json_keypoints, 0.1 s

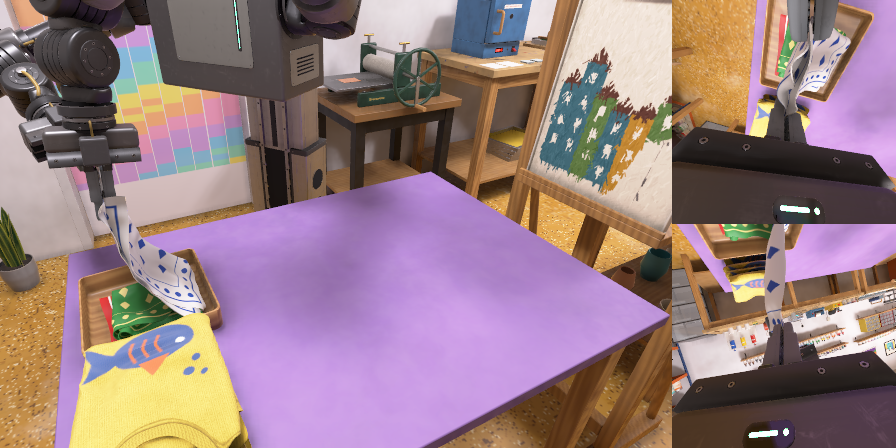R 496 55 1057, 20 87 -45, -96 26 6, 2. L 546 135 1031, 16 4 -99, -83 54 -11, 3. Base. Camera 864 685 1335, -76 -40 -52, -47 88 0
{"right": {"points": [471.3, -48.8, 1111.5, 506.4, 52.4, 1056.3, 485.0, 58.1, 1057.7]}, "left": {"points": [526.5, 130.2, 1149.7, 536.0, 141.4, 1030.1, 555.2, 128.9, 1032.7]}, "base": [0.0, 0.0, 0.000]}

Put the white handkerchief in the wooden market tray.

{"right": {"points": [475.9, -52.1, 1112.1, 511.4, 48.7, 1056.6, 492.1, 53.9, 1057.3]}, "left": {"points": [532.6, 126.6, 1149.3, 543.8, 136.8, 1029.8, 560.6, 125.8, 1032.2]}, "base": [0.3, 0.0, 0.000]}
